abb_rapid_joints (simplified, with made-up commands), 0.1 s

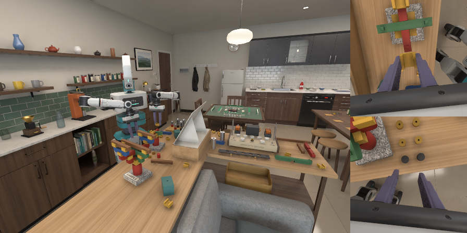R joints 111 39 -107 118 -88 74 64, 435 -129 143, 21 5 -98, 24 -97 0, 46. L joints 98 28 -82 100 -81 100 22, 434 92 195, 0 0 -100, -78 -62 0, 33. Torso joints 402. Base. Camera 1659 -597 660, -78 56 -28, 59 81 -3
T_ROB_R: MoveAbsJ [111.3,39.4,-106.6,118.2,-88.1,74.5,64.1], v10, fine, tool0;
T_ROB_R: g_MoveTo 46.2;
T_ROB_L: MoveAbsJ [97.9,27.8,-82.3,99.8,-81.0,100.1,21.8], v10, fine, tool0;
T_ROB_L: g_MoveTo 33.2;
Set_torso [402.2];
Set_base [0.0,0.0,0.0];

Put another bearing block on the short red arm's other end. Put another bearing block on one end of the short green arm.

T_ROB_R: MoveAbsJ [110.9,39.4,-106.8,118.1,-88.2,74.2,63.7], v50, fine, tool0;
T_ROB_L: MoveAbsJ [98.0,27.6,-82.2,99.7,-81.0,100.1,21.8], v20, fine, tool0;
T_ROB_L: g_MoveTo 20.7;
Set_base [0.0,-0.1,0.0];
